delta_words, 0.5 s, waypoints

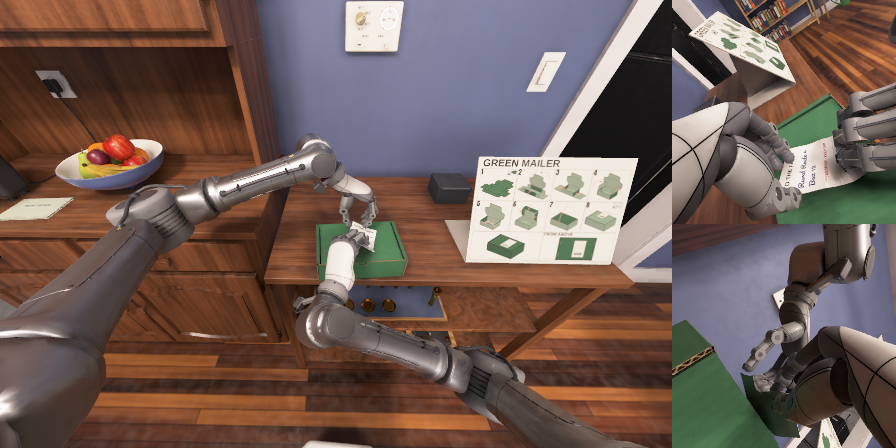R 55 451 423, 53 42 73, -6 -84 53, 0, tips 18 47 133, 25 60 135, 7 57 135, -11 57 130. L 59 443 502, 1 100 -5, -99 0 -11, 28, tips 15 -29 134, 25 -73 135, 6 -73 136, -11 -73 131. Base. Camera 1356, 0 67 75, 100 0 0

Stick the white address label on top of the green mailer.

R away 1 ccw 1 open 1t496507498i500496499m499498499r500499500 L right 1 up 2 tipaway 0 close 1t500500500i500500500m500500500 B500500500
